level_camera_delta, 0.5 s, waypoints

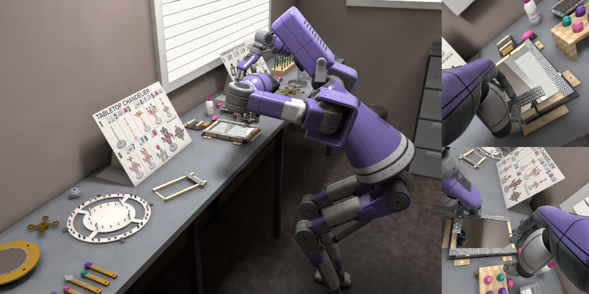R 102 623 1899, 0 100 0, -87 0 -49, 35, tips 15 22 125, 23 71 125, 6 72 126, -10 40 66. L 102 755 1733, 4 100 -3, 89 -4 -46, 6, tips 17 -31 106, 18 -60 108, 7 -44 67, -10 -41 60. Base. Camera 827, -1 45 89, 100 3 0

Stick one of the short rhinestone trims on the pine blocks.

R500500500500500500501t500499500i500499500m501500500r500500500 L513529519501500500497t500500499i500503499m500500500r500500500 B500500500
